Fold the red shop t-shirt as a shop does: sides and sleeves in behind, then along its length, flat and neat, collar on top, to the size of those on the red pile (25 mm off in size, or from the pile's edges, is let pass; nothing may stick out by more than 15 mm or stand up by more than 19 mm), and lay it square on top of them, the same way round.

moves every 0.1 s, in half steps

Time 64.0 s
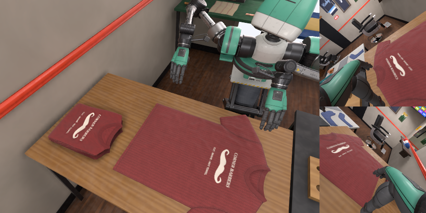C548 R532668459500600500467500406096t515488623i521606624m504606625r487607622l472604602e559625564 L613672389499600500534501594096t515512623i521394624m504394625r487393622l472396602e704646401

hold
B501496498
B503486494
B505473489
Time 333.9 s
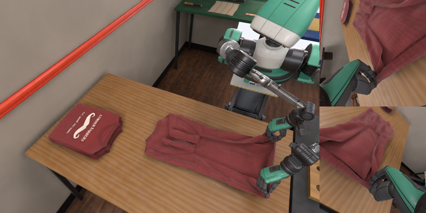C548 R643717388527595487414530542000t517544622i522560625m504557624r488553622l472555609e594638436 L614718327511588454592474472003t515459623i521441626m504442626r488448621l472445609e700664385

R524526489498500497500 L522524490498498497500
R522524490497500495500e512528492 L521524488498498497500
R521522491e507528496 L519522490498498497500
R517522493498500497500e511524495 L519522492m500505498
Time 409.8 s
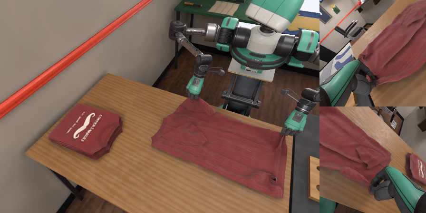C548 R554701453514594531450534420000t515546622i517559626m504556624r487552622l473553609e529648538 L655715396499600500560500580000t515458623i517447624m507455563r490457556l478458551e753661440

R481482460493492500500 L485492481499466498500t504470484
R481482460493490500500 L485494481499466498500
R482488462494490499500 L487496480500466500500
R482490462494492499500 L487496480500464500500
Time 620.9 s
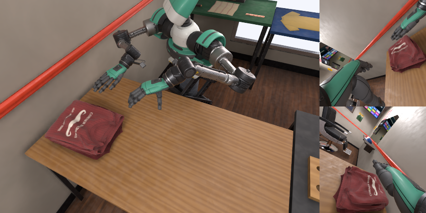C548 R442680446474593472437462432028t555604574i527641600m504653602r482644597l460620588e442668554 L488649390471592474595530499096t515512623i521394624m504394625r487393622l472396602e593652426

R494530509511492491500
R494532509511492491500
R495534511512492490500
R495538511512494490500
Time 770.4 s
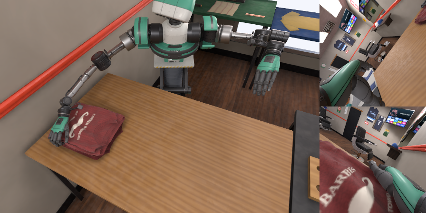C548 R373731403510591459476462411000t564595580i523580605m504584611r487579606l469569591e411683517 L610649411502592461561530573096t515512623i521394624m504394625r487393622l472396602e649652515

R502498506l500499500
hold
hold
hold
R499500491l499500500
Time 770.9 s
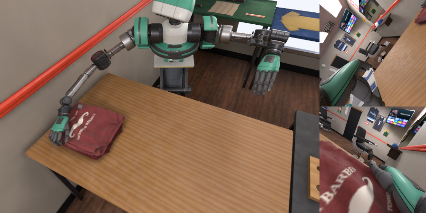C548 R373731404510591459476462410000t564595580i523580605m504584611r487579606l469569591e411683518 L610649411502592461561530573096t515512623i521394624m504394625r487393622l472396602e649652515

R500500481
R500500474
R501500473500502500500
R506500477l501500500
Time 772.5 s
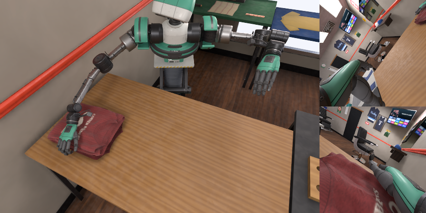C548 R389732390510591459475463411000t564595580i523580605m504584611r487579606l469569591e416682509 L610649411502592461561530573096t515512623i521394624m504394625r487393622l472396602e649652515

R533498488
R531498489
R526498492
R517498496
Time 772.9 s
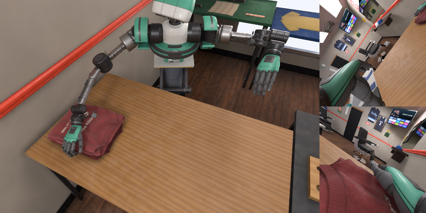C548 R396732388510591459475463411000t564595580i523580605m504584611r487579606l469569591e416682509 L610649411502592461561530573096t515512623i521394624m504394625r487393622l472396602e649652515

hold
R500500500
hold
hold
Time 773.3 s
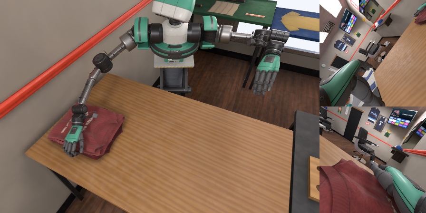C548 R396732388510591459475463411000t564595580i523580605m504584611r487579606l469569591e416682509 L610649411502592461561530573096t515512623i521394624m504394625r487393622l472396602e649652515

hold
R501498502
R501498504
R502500506
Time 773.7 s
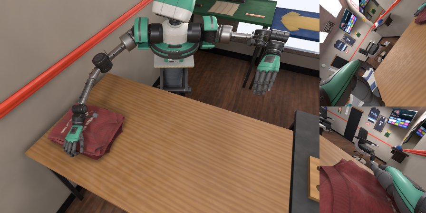C548 R396731388510591459475463411000t564595580i523580605m504584611r487579606l469569591e415681509 L610649411502592461561530573096t515512623i521394624m504394625r487393622l472396602e649652515

R502500506
R503500508
R503500508
R503500508498498501500
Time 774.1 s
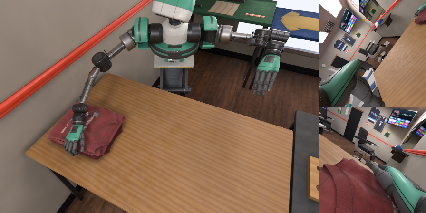C548 R397732389510591459475463411000t564595580i523580605m504584611r487579606l469569591e414681511 L610649411502592461561530573096t515512623i521394624m504394625r487393622l472396602e649652515

R503498508
R503498508
R504500509
R504500509
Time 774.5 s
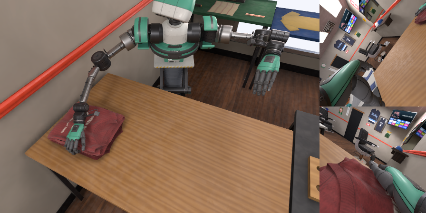C548 R397732391510591459476462411000t564595580i523580605m504584611r487579606l469569591e413681513 L610649411502592461561530573096t515512623i521394624m504394625r487393622l472396602e649652515

R503498508
R503498508
R503500508500498500500
R503500508
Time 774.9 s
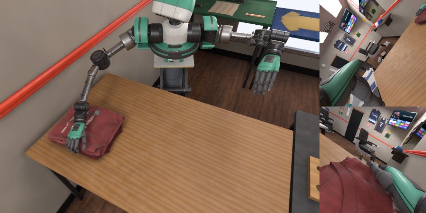C548 R398732393510591459477462410000t564595580i523580605m504584611r487579606l469569591e411680515 L610649411502592461561530573096t515512623i521394624m504394625r487393622l472396602e649652515

R502498506
R502498506
R502500506
hold
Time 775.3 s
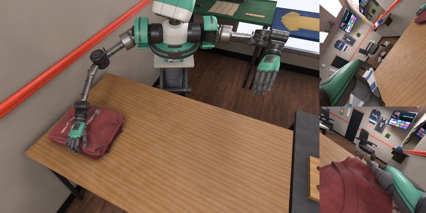C548 R398732394510591459477462410000t564595580i523580605m504584611r487579606l469569591e410680516 L610649411502592461561530573096t515512623i521394624m504394625r487393622l472396602e649652515

hold
hold
R496498491l499500500
R493498478499502498500
R491498472
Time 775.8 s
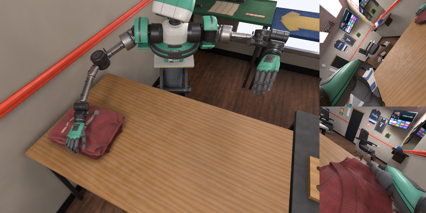C548 R398732392511590459476462411000t564595580i523580605m504584611r487579606l468569591e412681514 L610649411502592461561530573096t515512623i521394624m504394625r487393622l472396602e649652515

R492496474500502500500
R495490484500504500500
R497482492
R498470497498504501500e491478501
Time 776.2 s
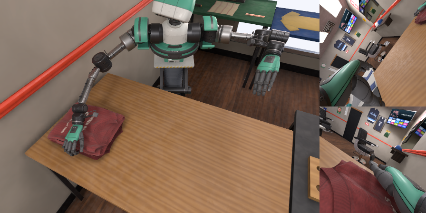C548 R397730388510590458474462411000t564595580i523580605m504584611r487579606l468569591e414681510 L610649411502592461561530573096t515512623i521394624m504394625r487393622l472396602e649652515

R501460497500506500500e488474503
R502450496500506500500
R503448498500504500500
R503450498
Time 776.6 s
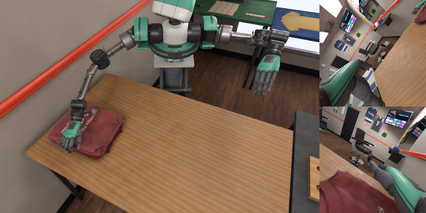C548 R397721387509590458471462412000t564595580i523580605m504584611r487579606l468569591e412676512 L610649411502592461561530573096t515512623i521394624m504394625r487393622l472396602e649652515

R506454498500502500500
R509458499501504502500
R513460498
R519462500
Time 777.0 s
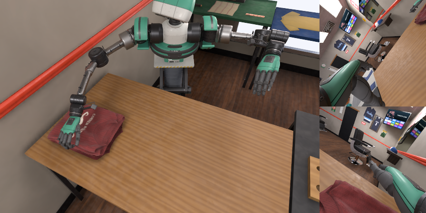C548 R399712387507591458470462413000t564595580i523580605m504584611r487579606l468569591e411673512 L610649411502592461561530573096t515512623i521394624m504394625r487393622l472396602e649652515

R523464499499500503500
R528464498501502504500
R533466500501502504500
R536470500501502504500
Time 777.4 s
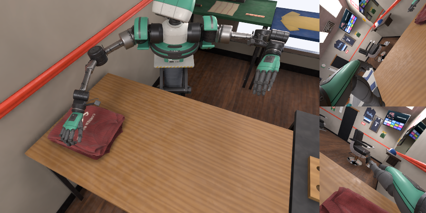C548 R404705387504591458470461413000t564595580i523580605m504584611r487579606l468569591e410671513 L610649411502592461561530573096t515512623i521394624m504394625r487393622l472396602e649652515

R537472502502500503500
R539472501502500503500
R540474500502500506500
R542478501502500506500
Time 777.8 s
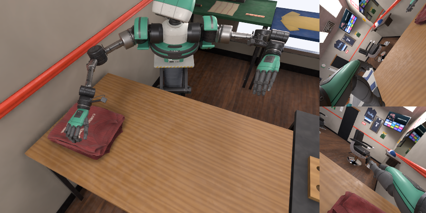C548 R412699387501591459471461413000t564595580i523580605m504584611r487579606l468569591e410671513 L610649411502592461561530573096t515512623i521394624m504394625r487393622l472396602e649652515

R542480501502500506500e501490494
R539482501
R537484502501500504500
R534488501502500503500
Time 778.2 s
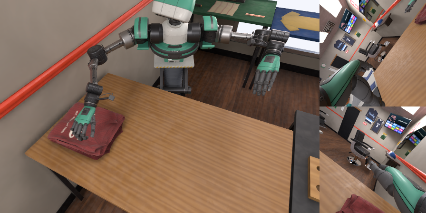C548 R420696388498592460472461412000t564595580i523580605m504584611r487579606l468569591e410669512 L610649411502592461561530573096t515512623i521394624m504394625r487393622l472396602e649652515

R527490501502500503500
R517492501
hold
hold
